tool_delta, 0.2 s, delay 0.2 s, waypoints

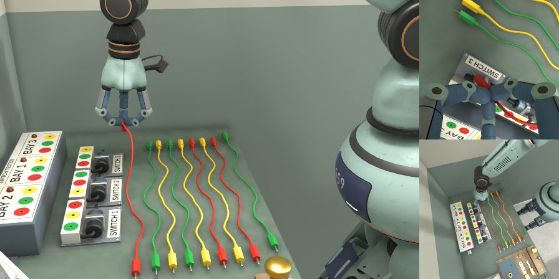R -177 382 897, -9 100 4, 16 6 -99, 1, tips 0 -7 130, 9 4 132, -8 4 132. Base. Camera 483, 0 42 91, 100 0 0

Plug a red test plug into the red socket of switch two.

R471549483465501501499t500503498i490496493m510495493 B501500500
